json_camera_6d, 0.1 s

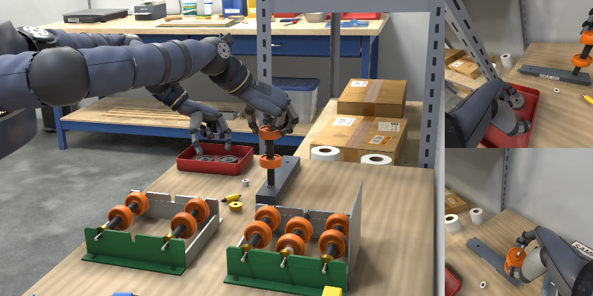R 104 -42 1196, 10 74 66, 99 -1 -13, 41, tips 15 15 124, 24 70 126, 7 72 125, -10 43 56, -22 42 51. L -22 -1 1404, 20 97 -10, -93 16 -33, 39, tips 15 -10 124, 15 -83 126, 7 -44 71, -10 -40 61, -22 -39 56. Base. Camera 523, -4 -94 -33
{"right": {"position": [0.104, -0.042, 1.196], "rotation": [0.085, -0.672, 0.736, 0.992, -0.014, -0.127], "gripper": 0.041, "thumb": [0.015, 0.015, 0.124], "index": [0.024, 0.070, 0.126], "middle": [0.007, 0.072, 0.125], "ring": [-0.010, 0.043, 0.056], "little": [-0.022, 0.042, 0.051]}, "left": {"position": [-0.022, -0.001, 1.404], "rotation": [0.301, -0.163, -0.940, -0.931, 0.161, -0.327], "gripper": 0.039, "thumb": [0.015, -0.010, 0.124], "index": [0.015, -0.083, 0.126], "middle": [0.007, -0.044, 0.071], "ring": [-0.010, -0.040, 0.061], "little": [-0.022, -0.039, 0.056]}, "base": [0.000, 0.000, 0.000]}

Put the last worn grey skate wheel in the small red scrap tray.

{"right": {"position": [0.104, -0.042, 1.196], "rotation": [0.085, -0.672, 0.736, 0.992, -0.014, -0.127], "gripper": 0.026, "thumb": [0.016, 0.025, 0.123], "index": [0.023, 0.064, 0.124], "middle": [0.007, 0.068, 0.124], "ring": [-0.010, 0.043, 0.056], "little": [-0.022, 0.042, 0.051]}, "left": {"position": [0.001, 0.010, 1.380], "rotation": [0.109, -0.138, -0.984, -0.988, 0.092, -0.122], "gripper": 0.039, "thumb": [0.015, -0.009, 0.124], "index": [0.015, -0.083, 0.125], "middle": [0.007, -0.044, 0.073], "ring": [-0.010, -0.040, 0.063], "little": [-0.021, -0.039, 0.059]}, "base": [0.000, 0.000, 0.000]}
